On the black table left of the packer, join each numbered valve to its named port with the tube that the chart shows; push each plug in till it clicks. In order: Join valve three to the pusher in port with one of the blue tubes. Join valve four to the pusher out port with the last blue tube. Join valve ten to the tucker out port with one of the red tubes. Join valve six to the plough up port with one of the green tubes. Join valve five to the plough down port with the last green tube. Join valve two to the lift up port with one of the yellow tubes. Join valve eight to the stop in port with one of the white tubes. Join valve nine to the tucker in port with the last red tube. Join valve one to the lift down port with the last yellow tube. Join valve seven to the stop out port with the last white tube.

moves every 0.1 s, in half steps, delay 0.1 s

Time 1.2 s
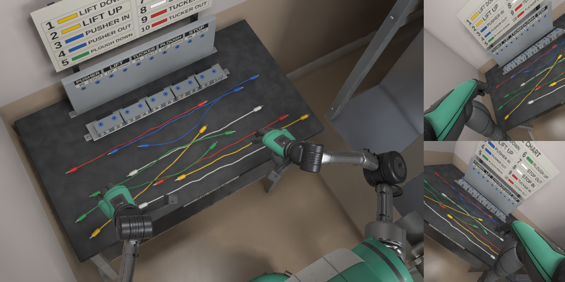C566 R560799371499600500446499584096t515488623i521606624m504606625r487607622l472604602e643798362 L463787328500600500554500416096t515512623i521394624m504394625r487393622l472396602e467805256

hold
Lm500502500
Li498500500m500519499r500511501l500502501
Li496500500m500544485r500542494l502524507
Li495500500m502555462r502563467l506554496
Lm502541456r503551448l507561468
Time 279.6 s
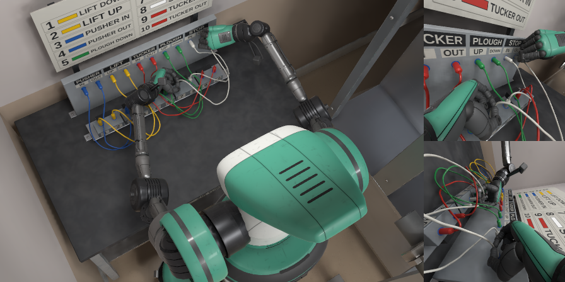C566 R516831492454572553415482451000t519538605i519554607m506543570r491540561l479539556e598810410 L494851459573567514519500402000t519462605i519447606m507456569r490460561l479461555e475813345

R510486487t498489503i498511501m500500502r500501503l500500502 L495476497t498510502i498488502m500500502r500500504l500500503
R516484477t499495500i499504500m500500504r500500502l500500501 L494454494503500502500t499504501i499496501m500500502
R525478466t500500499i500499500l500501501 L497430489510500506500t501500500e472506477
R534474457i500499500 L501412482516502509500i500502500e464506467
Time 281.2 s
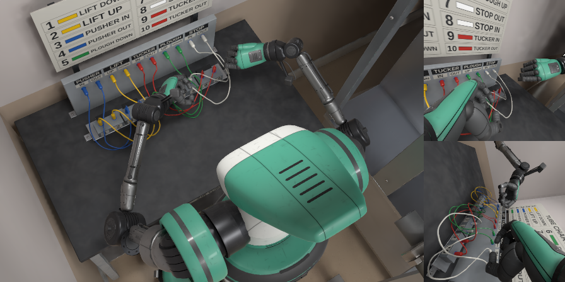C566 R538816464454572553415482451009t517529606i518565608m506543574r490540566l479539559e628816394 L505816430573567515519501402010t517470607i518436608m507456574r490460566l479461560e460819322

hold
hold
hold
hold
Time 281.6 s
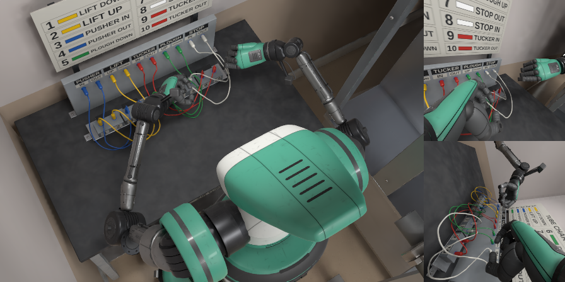C566 R538816464454572552415482450009t517529606i518565608m506543574r490540566l479539559e628815394 L505816431573567515519501402010t517470607i518436608m507456574r490460566l479461560e460819322

hold
hold
hold
hold
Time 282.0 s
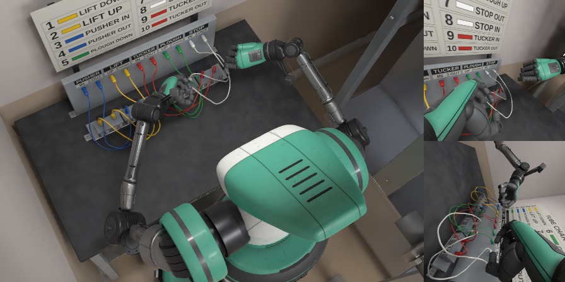C566 R538816464454572552415482451009t517529606i518565608m506543574r490540566l479539559e628815394 L505816431573567515519501402010t517470607i518436608m507456574r490460566l479461560e460819322

hold
hold
hold
hold
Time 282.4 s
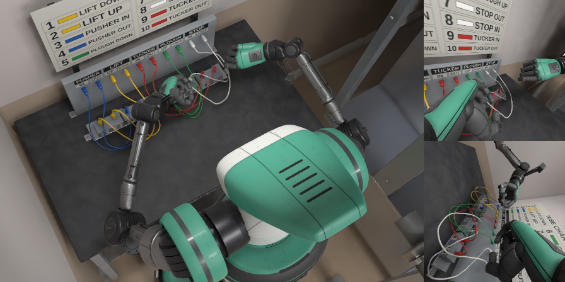C566 R538816464454572552415482451009t517529606i518565608m506543574r490540566l479539559e628815394 L505816431573567515519501402010t517470607i518436608m507456574r490460566l479461560e460819322

done
